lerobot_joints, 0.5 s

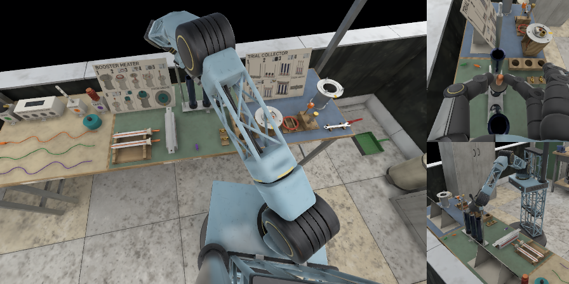R joints -39 58 0 60 -40 88 -143, 778 356 1048, 15 -71 -69, -97 -23 2, 17, tips 0 -20 175, 30 98 175, 0 20 177, -30 98 176. Torso joints 555. Camera 4 212 1687, 47 6 -88, 12 -99 0
{"j1.pos": -39.1, "j2.pos": 58.1, "j3.pos": 0.2, "j4.pos": 60.4, "j5.pos": -40.3, "j6.pos": 87.7, "j7.pos": -143.2, "grip.pos": 11, "thumb_x.pos": 0.0, "thumb_y.pos": -20.4, "thumb_z.pos": 175.0, "index_x.pos": 30.3, "index_y.pos": 98.4, "index_z.pos": 175.4, "middle_x.pos": 0.0, "middle_y.pos": 20.1, "middle_z.pos": 177.2, "ring_x.pos": -30.3, "ring_y.pos": 98.1, "ring_z.pos": 175.5, "t1.pos": 555.1}

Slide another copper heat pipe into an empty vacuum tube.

{"j1.pos": -38.4, "j2.pos": 51.9, "j3.pos": 3.6, "j4.pos": 64.7, "j5.pos": -36.1, "j6.pos": 84.8, "j7.pos": -142.4, "grip.pos": 18, "thumb_x.pos": 0.0, "thumb_y.pos": -26.0, "thumb_z.pos": 175.5, "index_x.pos": 30.3, "index_y.pos": 117.0, "index_z.pos": 163.5, "middle_x.pos": 0.0, "middle_y.pos": 24.2, "middle_z.pos": 177.7, "ring_x.pos": -30.3, "ring_y.pos": 121.5, "ring_z.pos": 159.3, "t1.pos": 555.1}
